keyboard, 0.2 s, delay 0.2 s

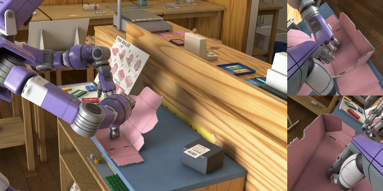R -111 855 1642, -2 100 -1, -35 0 94, 0, tips 12 40 121, 22 45 124, 3 47 123, -12 51 122. L -160 760 1792, -9 98 15, -45 -17 88, 96, tips 15 12 123, 21 -106 124, 4 -107 125, -13 -107 121. Base. Camera 1670, 1 37 93, 100 -3 0

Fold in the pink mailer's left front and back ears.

R> d3 r35 s4 e1 j1 z27 thumb -1 -24 4 index 2 22 3 middle -2 24 5 ring -2 22 5 L> d4 f1 s19 k2 q1 l1 x1 thumb 0 -4 1 index 0 5 1 middle 0 5 0 ring 0 6 0
